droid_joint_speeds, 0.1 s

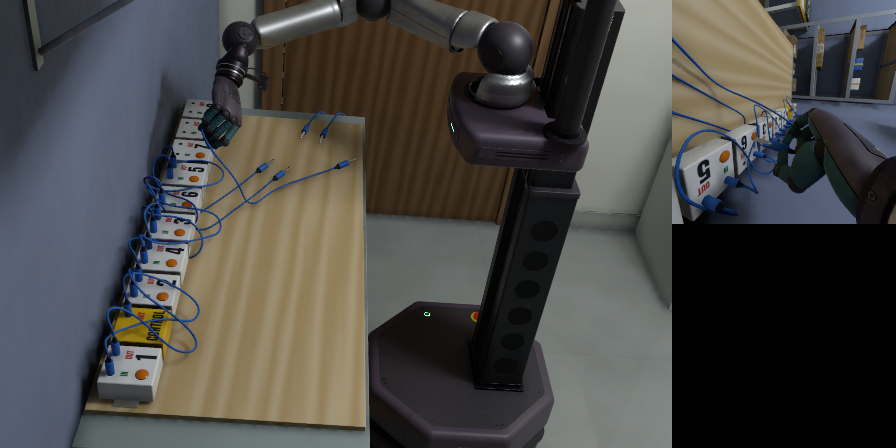R joints 39 90 85 74 -41 49 -122, 675 153 164, 60 37 -70, -52 85 0, 2, tips 18 34 106, 18 57 108, 7 45 63, -10 43 55, -22 42 51. Torso joints 795. Base. Camera 455 1613 1111, -4 -79 -61, -100 -1 7

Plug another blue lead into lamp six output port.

[-0.27, 0.13, -0.17, -0.10, -0.30, -1.23, 0.11, 1.00, 0.000, 0.000, 0.000, 0.000, 0.000, 0.000, 0.000, 0.000, 0.000, 0.000, 0.000, 0.000, 0.000, 0.000, 0.000, -0.001, 0.000, 0.000, 0.00]
